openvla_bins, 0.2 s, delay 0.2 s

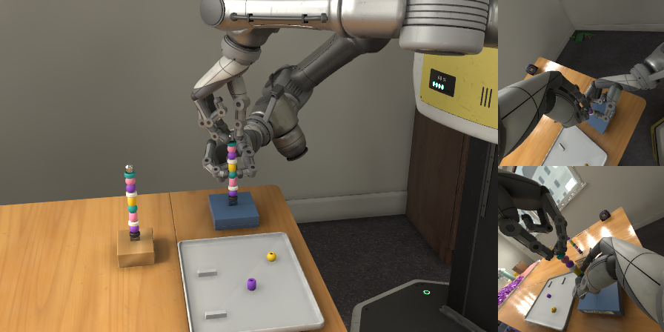R -30 19 1233, 12 65 -75, -99 6 -11, 4, tips 17 36 122, 19 63 124, 7 49 67, -11 46 60. L -31 -58 1203, 25 91 33, 91 -10 -40, 5, tips 17 -40 134, 26 -62 136, 7 -60 135, -12 -46 60. Base. Camera 617, 0 -91 -42

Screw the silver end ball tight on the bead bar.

128 128 128 128 128 128 0 128 128 128 128 128 128 128 128 128 128 128 128 128 128 128 128 70 101 23 128 129 128 128 127 128 128 127 128 128 128 128 128 128 128
